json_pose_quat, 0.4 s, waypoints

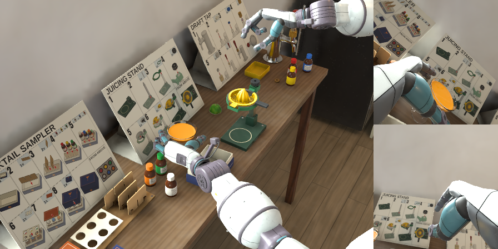R 694 -352 343, 56 31 -77, 82 -35 45, 25, tips 21 26 153, 22 90 155, 8 55 93. L 843 -28 113, 24 -93 -29, -97 -25 0, 119, tips 21 14 152, 34 -129 154, 9 -130 154. Base. Camera 423 1129 1163, 26 -74 -63, -95 -33 0
{"right": {"position": [0.694, -0.352, 0.343], "rotation": [0.045, 0.749, 0.569, 0.336], "gripper": 0.025, "thumb": [0.021, 0.026, 0.153], "index": [0.022, 0.090, 0.155], "middle": [0.008, 0.055, 0.093]}, "left": {"position": [0.843, -0.028, 0.113], "rotation": [0.365, 0.634, -0.493, 0.470], "gripper": 0.119, "thumb": [0.021, 0.014, 0.152], "index": [0.034, -0.129, 0.154], "middle": [0.009, -0.130, 0.154]}, "base": [0.000, 0.000, 0.000]}

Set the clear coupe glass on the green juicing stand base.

{"right": {"position": [0.694, -0.351, 0.343]}, "left": {"position": [0.850, -0.058, 0.103], "rotation": [0.364, 0.635, -0.492, 0.471], "thumb": [0.021, 0.013, 0.152], "middle": [0.008, -0.130, 0.154]}}
